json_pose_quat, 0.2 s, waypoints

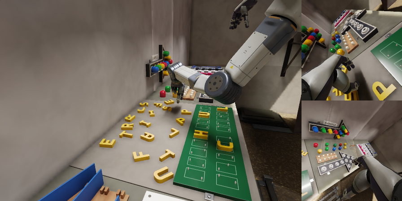R 517 60 461, 0 0 -100, 100 0 0, 96, tips 15 -12 123, 21 106 124, 4 106 125, -13 107 122, -28 104 102. L 552 386 60, 4 5 -100, -83 55 -1, 43, tips 15 -17 124, 24 -76 125, 6 -76 125, -10 -40 66, -22 -39 60. Base. Camera -345 784 413, 91 -22 -34, -25 -97 -3
{"right": {"position": [0.517, 0.060, 0.461], "rotation": [0.000, 0.707, 0.707, 0.000], "gripper": 0.096, "thumb": [0.015, -0.012, 0.123], "index": [0.021, 0.106, 0.124], "middle": [0.004, 0.106, 0.125], "ring": [-0.013, 0.107, 0.122], "little": [-0.028, 0.104, 0.102]}, "left": {"position": [0.552, 0.386, 0.060], "rotation": [0.031, -0.473, 0.880, 0.013], "gripper": 0.043, "thumb": [0.015, -0.017, 0.124], "index": [0.024, -0.076, 0.125], "middle": [0.006, -0.076, 0.125], "ring": [-0.010, -0.040, 0.066], "little": [-0.022, -0.039, 0.060]}, "base": [0.000, 0.000, 0.000]}

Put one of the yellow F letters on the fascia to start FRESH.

{"right": {"position": [0.516, 0.059, 0.461]}, "left": {"position": [0.585, 0.436, 0.058], "rotation": [0.042, -0.481, 0.876, 0.021], "ring": [-0.010, -0.040, 0.065], "little": [-0.021, -0.039, 0.060]}}
